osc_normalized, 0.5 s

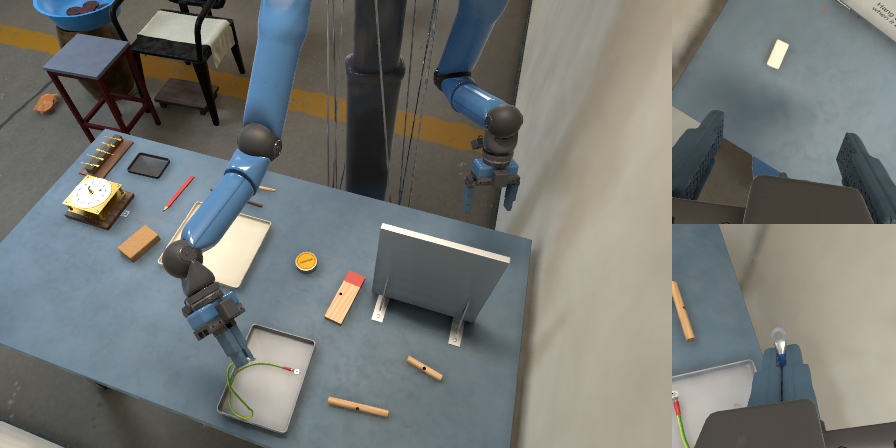R 731 -338 239, 73 49 -47, 68 -50 53, 5. L 357 241 198, 34 1 -94, 3 -100 0, 94. Base. Camera 1028 -172 1094, -58 3 -82, 5 100 0

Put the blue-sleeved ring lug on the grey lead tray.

[-0.369, -0.150, -0.340, -0.488, 0.083, -0.123, 1.00, 0.000, 0.000, 0.000, 0.000, 0.000, 0.000, -1.00, 0.000, 0.000, 0.000]
